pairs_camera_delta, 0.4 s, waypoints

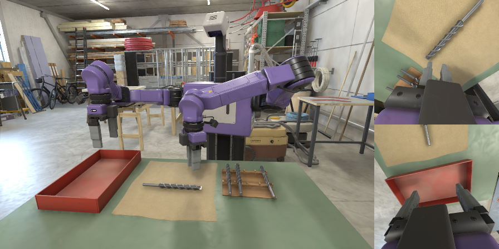R -275 48 709, 2 97 26, -15 26 -95, 94. L 23 136 713, 2 97 25, -40 -23 89, 23. Base. Camera 404, -2 -97 -26

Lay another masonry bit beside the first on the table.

R: position x=+0 y=+0 z=+0 | L: position x=+81 y=-9 z=+14 rotation rx=-0.3 ry=-26.8 rz=-7.5 | base forward=+0 left=+0 turn_left=+0.0
